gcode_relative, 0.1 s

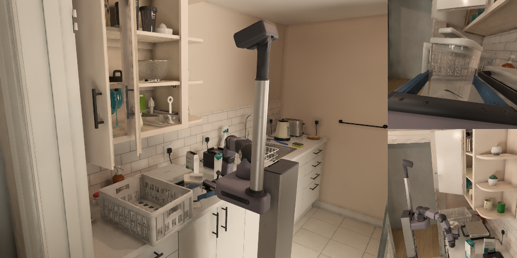R 422 12 80, 18 98 0, 98 -18 2, 127. Camera -568 1097 782, 65 -73 -21, -74 -67 0

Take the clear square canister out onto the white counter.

G91 G1 X0.1 Y0.0 Z-3.3 A0.0 B0.0 C0.0 S117.2
